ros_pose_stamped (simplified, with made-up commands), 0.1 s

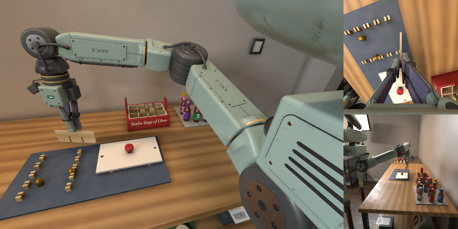R 620 415 123, 1 1 -100, 96 -28 0, 3. Base. Camera 131 222 418, 83 -24 -50, -26 -97 3
pose: {position: {x: 0.6197, y: 0.4149, z: 0.1230}, orientation: {x: -0.801, y: -0.598, z: -0.006, w: 0.002}}
gripper: {position: 0.0031}
base: {forward: 0.0000, left: 0.0000, turn_left: 0.000}

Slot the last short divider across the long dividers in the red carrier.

pose: {position: {x: 0.6354, y: 0.3664, z: 0.1310}, orientation: {x: -0.846, y: -0.533, z: 0.000, w: -0.001}}
gripper: {position: 0.0000}
base: {forward: -0.0002, left: 0.0000, turn_left: 0.000}
